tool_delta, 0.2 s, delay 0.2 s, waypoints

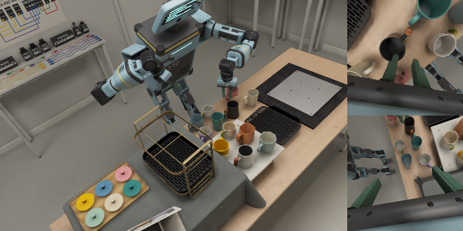R -136 798 1054, 38 89 27, 57 0 -82, 110. L 157 1074 1220, -3 100 -9, -94 0 34, 29. Base. Camera 1237, -11 69 71, 99 16 0

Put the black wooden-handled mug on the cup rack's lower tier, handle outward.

R500500500 L498498538500500502500 B500500500
